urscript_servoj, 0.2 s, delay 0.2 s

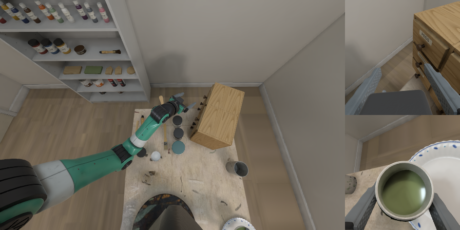R joints 76 2 78 -136 69 -28, 234 -481 85, 68 -8 -73, -65 -52 -55, 71. L joints 0 13 99 0 -54 0, 535 200 271, 84 0 -54, 0 -100 0, 80. Torso joints 480. Base. Camera 240 39 851, 26 25 -93, 69 -72 0
servoj([1.3192, 0.0413, 1.3566, -2.3779, 1.1962, -0.4891]) # right
rq_move(29) # right
servoj([0.0004, 0.2214, 1.7228, 0.0008, -0.9443, -0.0009]) # left
rq_move(0) # left
set_torso([0.480])
set_base([0.000, 0.000, 0.0000])

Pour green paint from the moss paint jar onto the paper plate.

servoj([1.3732, 0.0799, 1.1734, -2.1751, 1.1286, -0.4256]) # right
rq_move(52) # right
